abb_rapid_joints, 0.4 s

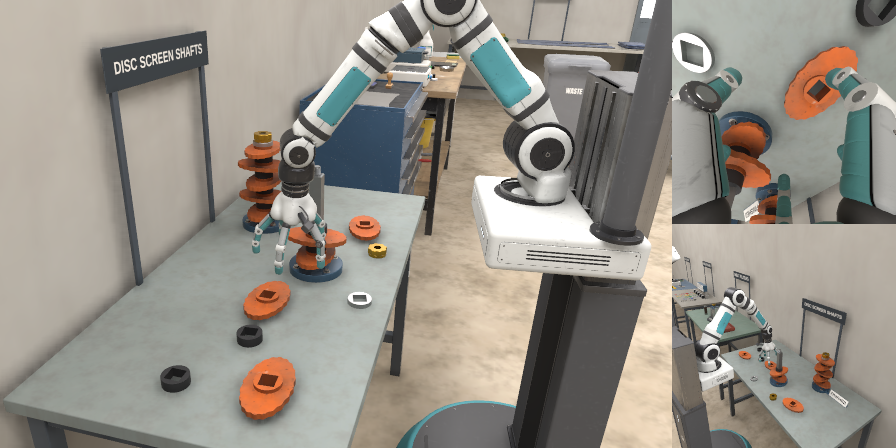R joints -7 32 111 -11 34 42, 572 38 127, 8 -10 -99, 89 -43 11, 145, tips 0 -81 147, 77 -25 147, 47 65 147, -47 65 147, -76 -25 147. Torso joints 687. Base. Camera 332 1154 703, 11 -91 -41, -99 -13 2
MoveAbsJ [-7.1,31.7,110.9,-10.8,34.2,42.0], vmax, fine, tool0;
g_MoveTo 145.3;
Set_thumb [0.0,-81.0,146.6];
Set_index [76.6,-24.8,146.8];
Set_middle [47.2,64.9,147.1];
Set_ring [-47.4,65.3,146.8];
Set_little [-76.4,-24.8,146.6];
Set_torso [687.3];
Set_base [0.0,0.0,0.0];

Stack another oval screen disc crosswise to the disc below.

MoveAbsJ [-9.5,40.2,102.2,9.6,32.2,28.4], vmax, fine, tool0;
g_MoveTo 158.1;
Set_thumb [0.0,-100.2,141.6];
Set_index [94.1,-30.4,141.5];
Set_middle [58.0,80.1,141.8];
Set_ring [-57.6,80.3,141.5];
Set_little [-94.0,-30.5,141.3];
Set_base [0.1,0.2,0.0];
